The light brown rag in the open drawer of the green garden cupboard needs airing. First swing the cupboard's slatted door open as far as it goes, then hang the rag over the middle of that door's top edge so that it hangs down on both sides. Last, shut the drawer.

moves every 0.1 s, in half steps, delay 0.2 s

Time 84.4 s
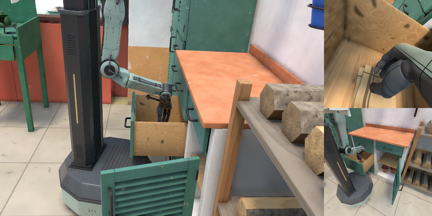C527 R509729655491598484517518597027t519533649i527579650m505580650r484580645e439631616

R497532543500488493500
R497520527500492496500
R499510513
hold
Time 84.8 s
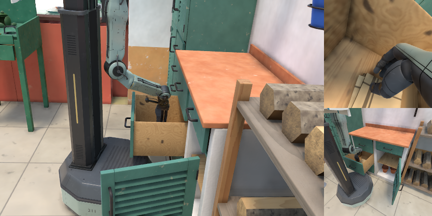C527 R508738667498598480506520598027t519533649i527579650m505580650r484580645e446631616

hold
hold
R504506500
R507514500
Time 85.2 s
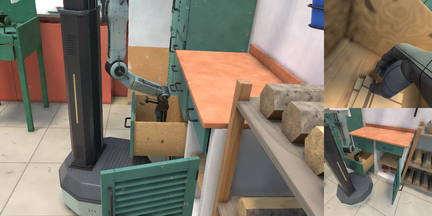C527 R507740669499598481505519598027t519533649i527579650m505580650r484580645e447631616

R509522501
R507526500
R506526499
R504522500
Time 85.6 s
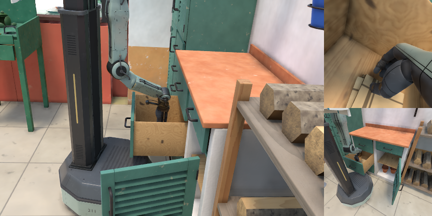C527 R509742669499598481505519598027t519533649i527579650m505580650r484580645e450632618

R500518500
R500514500
R500508500
hold
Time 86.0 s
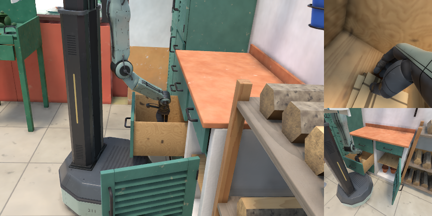C527 R509748669499598481505519598027t519533649i527579650m505580650r484580645e454632620

hold
hold
Rt500503500i500497500m500497500r500497500
Rt500505500i500495500m500496500r500495500
Ri500495500m500496500r500495500
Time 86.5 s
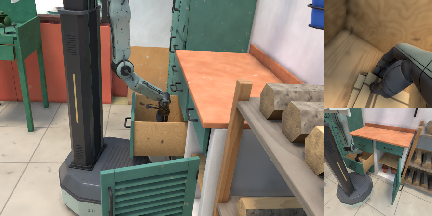C527 R509749669499598481505519598027t519533649i527579650m505580650r484580645e454632620

Rt500504500i500495500m500496500r500495500
Rt500504500i500495500m500496500r500495500
Rt500505500i500495500m500496500r500495500
Rt500505500i500495500m500495500r500495500
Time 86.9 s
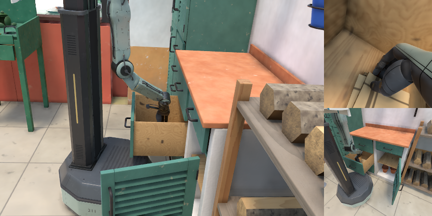C527 R509749669499598481505519598017t519538649i527573650m505574650r484574645e454632620

Rt500505500i500494500m500495500r500495500
Rt500505500i500494500m500495500r500495500
Rt500506500i500494500m500495500r500495500
Rt500506499i500494499m500495500r500495500
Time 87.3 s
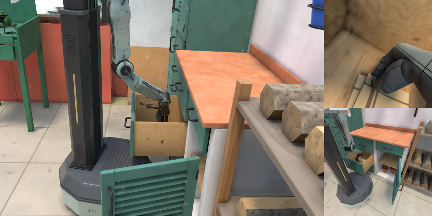C527 R509749669499598481505519598005t520543649i527566650m505568650r483567646e454632620

Rt500507499i500494499m500495500r500494500
Rt500504499m500495500r500495500
Rt500503499i500498499m500495500
Rt501512497i499492498m500497499
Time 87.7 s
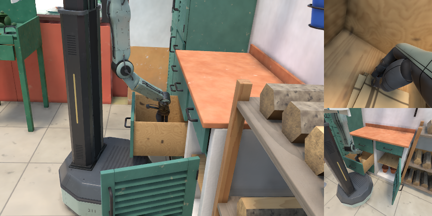C527 R509749669499598481505519598000t519545650i528563651m505563650r483561646e454632620

Rt503527490i498485494m501494496
Rt505540482i498478490m501491494
Rt505541480i498475488m501489494
R500496500
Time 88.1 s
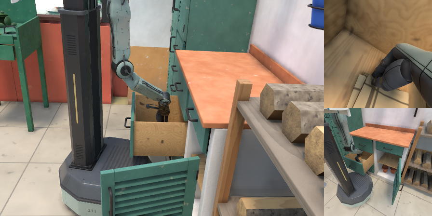C527 R509749669499598481505519598000t519546649i526562651m505561650r483559646e454632620

R498486499
R495470497502500501500
R493452496
R488440493502498501500
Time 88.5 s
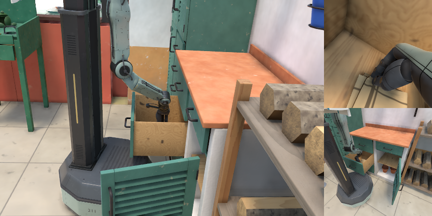C527 R509746668499598481505519598000t519549649i528561650m505561650r483559646e453632619

R486436491
R488446493
R492464495
R496480495
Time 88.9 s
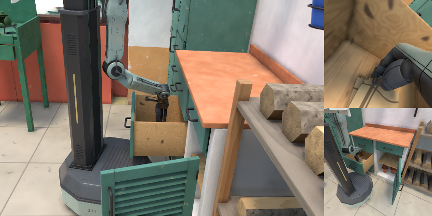C527 R507733667499598482504518598000t519549649i529561650m505560650r483559646e444631615

hold
hold
hold
R503494492503502502500
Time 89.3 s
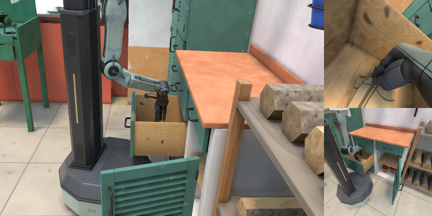C527 R506730666499598482504518598000t519549649i529561650m505560650r483559646e440631613

R505486482506506502500
R511474464510510504500
R516464449513514506500
R520456442516514505500
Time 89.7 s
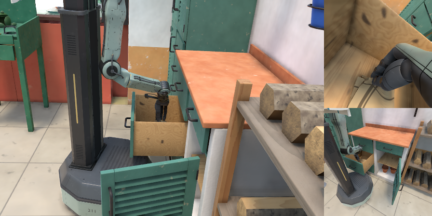C527 R506728663497599485506515599000t519549649i529561650m505560650r483559646e439631614

R520454442516514505500
R520450442513514506500
R521446440512516503500
R521442437513516501500
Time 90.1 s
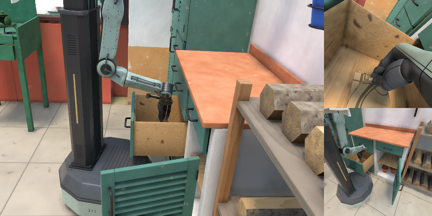C527 R510718652492600499517503599000t519549649i529561650m505560650r483559646e435630618

R518436434513516501500
R521430430512516500500
R519426429511518498500
R514422429510520495500
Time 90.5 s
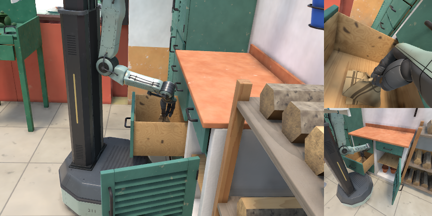C527 R515704638493599511529492595000t519549649i529561650m505560650r483559646e434630623

R511420431510520492500
R507418436508520491500
R505414439506520490500
R501412442506522487500
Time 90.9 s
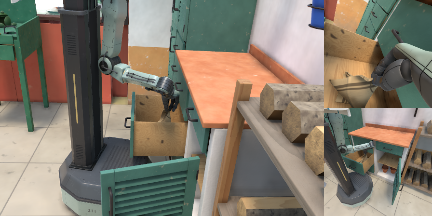C527 R518687624501598520542481589000t519549649i529561650m505560650r483559646e437630628

R498412447504522486500
R495414452502522485500
R495420459502522485500
R495426466501520487500
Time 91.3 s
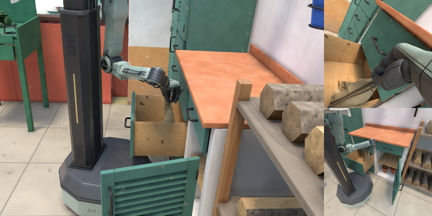C527 R518668612515596523553473580000t519549649i529561650m505560650r483559646e439630632

R495424466500520486500
R497414463499524483500
R500406460499526483500
R503404457499524483500
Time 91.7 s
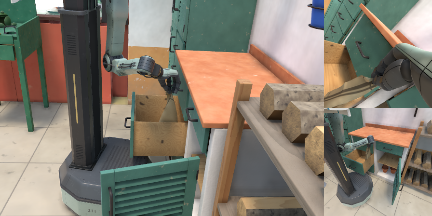C527 R518650604530593520562465571000t519549648i529561650m505560650r483559646e440629636

R503406454499522483500
R502408452499520483500
R501414446498518485500
R497420441497518486500
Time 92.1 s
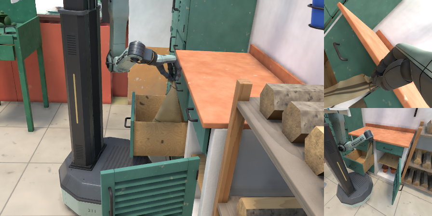C527 R519629594545589513568457559000t519550648i529561650m505560649r483559646e445630635

R495430440498516489500
R495440440499514490500
R491444435498514492500i497477489
R488442426495514492500
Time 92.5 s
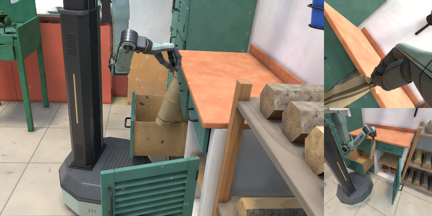C527 R518613581554584505571452552000t519550648i529560650m505560649r483559646e451631624

R484442421494514494500
R481442417494514494500m501490495
R480444416496514495500
R477444417495514497500
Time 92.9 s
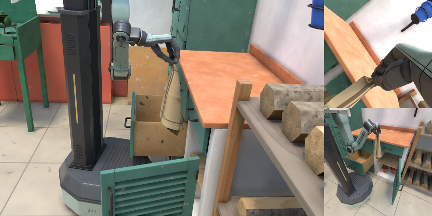C527 R515600564558581497573449546000t518550648i527561650m505560649r483559646e454631607

R475446416495512497500
R475446416495512497500
R474448415494514498500
R474448415494514498500
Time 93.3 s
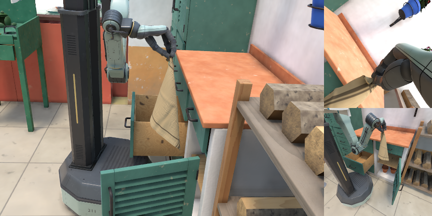C527 R510588545560579489576448540000t518550648i527561650m505560649r483559646e453627587

R476450414494512498500
R476452411494512498500
R477456412496512500500
R481460414497512498500
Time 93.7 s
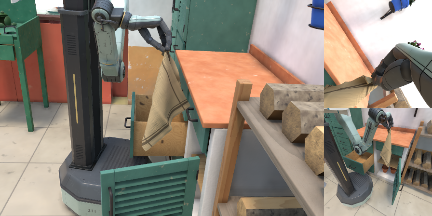C527 R505576526559578481578449535000t518550648i527561650m505560649r483559646e450619569

R486468418497512498500
R491476421496512500500
R497484427497510501500
R502490433497510501500
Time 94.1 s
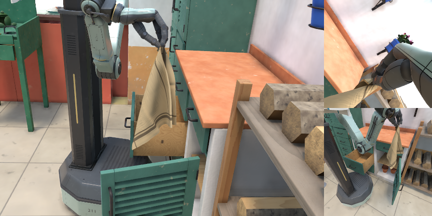C527 R501568506558577474581449530000t518550648i527561650m505560649r483559646e447610556

R507494429496510500500
R511498419498510499500
R513502411498510499500
R516506411497510501500
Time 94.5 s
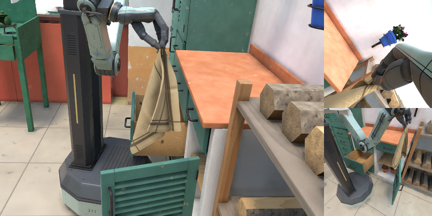C527 R501566490557577470582449525000t518550648i527561650m505560649r483559646e447604549

R518508412497510501500
R519510415497510501500t506536482
R520510420497510501500
R520510427497510501500
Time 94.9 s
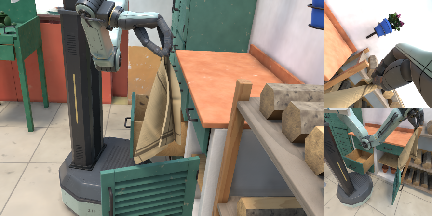C527 R504567470555577466584449520000t518551648i527561650m505560649r483559646e449596542

R515510443497510501500
R509508463
R507504481
R503502495497502501500
